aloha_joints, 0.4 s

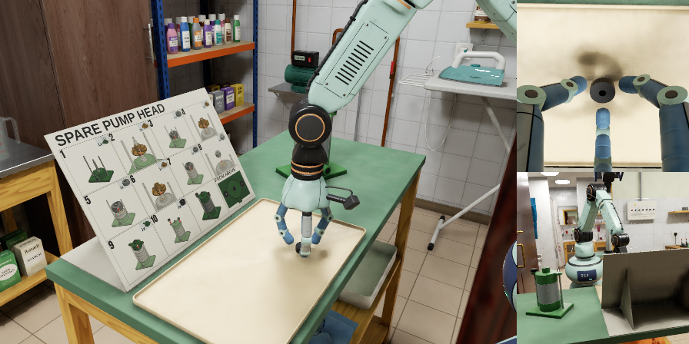R joints -21 33 109 -6 31 -34, 419 170 828, -1 0 -100, 51 86 -1, 42, tips 0 -29 147, 25 15 146, -25 15 147. Torso joints 258. Base. Camera 147 805 1296, 46 -78 -42, -86 -51 1
[-0.362, 0.576, 1.894, -0.098, 0.540, -0.599, 0.29, 0.000, -0.029, 0.147, 0.025, 0.015, 0.146, -0.025, 0.015, 0.147, 0.258, 0.000, 0.000, 0.000]

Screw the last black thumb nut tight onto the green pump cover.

[-0.361, 0.588, 1.897, -0.101, 0.523, -0.596, 0.29, 0.000, -0.029, 0.147, 0.025, 0.014, 0.146, -0.026, 0.015, 0.147, 0.258, 0.000, 0.000, 0.000]
